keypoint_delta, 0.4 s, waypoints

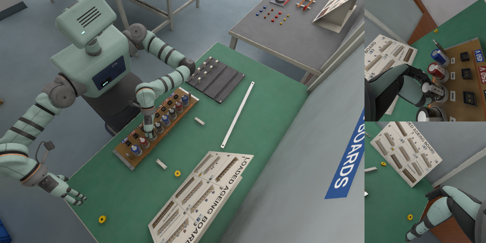R -381 602 65, 0 100 0, 77 0 -64, 81, tips 13 -10 103, 18 89 104, 3 90 105. L -177 754 337, 0 100 0, -9 0 100, 27, tips 14 -18 104, 21 -58 105, 6 -58 104. Base. Camera 832, -3 89 46, 100 3 0

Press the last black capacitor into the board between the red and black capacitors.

R500500500499500500499500500t500500500i500500500m500500500 L499514500501499486498499515t504468488i497516495m499513495
